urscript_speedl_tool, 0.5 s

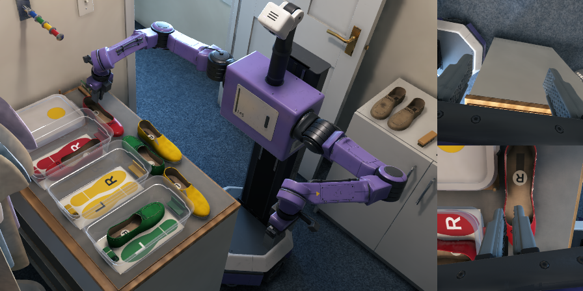R -339 1256 1415, -19 97 12, 57 1 82, 13. L 319 1224 809, 0 100 0, -71 0 -70, 94. Base. Camera 2204, 8 72 69, 99 -11 0

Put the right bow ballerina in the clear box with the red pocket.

speedl(in_tool([0.032, 0.019, 0.026, -0.07, 0.03, 0.22]), a=5) # right
rq_move(220) # right
speedl(in_tool([-0.001, 0.000, 0.000, 0.00, 0.00, 0.00]), a=5) # left
rq_move(0) # left
set_base([0.000, 0.000, 0.000])
